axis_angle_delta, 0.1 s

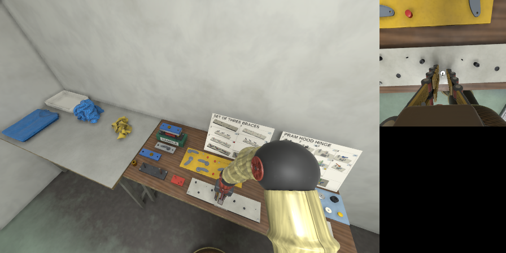R 374 275 46, -1 0 -100, 29 -96 0, 19. Base. Camera 40 245 975, 54 41 -73, 61 -79 0

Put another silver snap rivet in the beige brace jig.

position: 0.4 0.5 1.7
base: 0.0 0.0 0.0
